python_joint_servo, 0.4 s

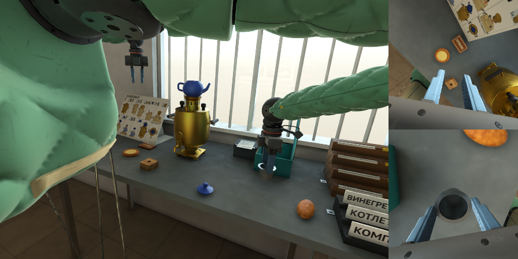R joints 77 76 -103 122 -108 69 -60, 572 -430 112, 1 0 -100, -94 -34 -1, 63. L joints 106 57 -104 119 97 -85 100, 670 257 383, 0 0 -100, 63 -77 0, 32. Torso joints 784. Base. Camera -143 -465 437, 87 41 -28, 44 -90 3
right.servo_j([1.338, 1.323, -1.798, 2.121, -1.883, 1.211, -1.055])
right.gripper.move(0.063)
left.servo_j([1.848, 0.992, -1.819, 2.079, 1.692, -1.481, 1.749])
left.gripper.move(0.032)
torso.move(0.784)
base.move(0.000, 0.000, 0.000)

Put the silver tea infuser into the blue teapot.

right.servo_j([1.458, 1.260, -1.735, 2.175, -1.767, 1.365, -0.965])
right.gripper.move(0.054)
left.servo_j([1.847, 0.991, -1.819, 2.078, 1.691, -1.480, 1.749])
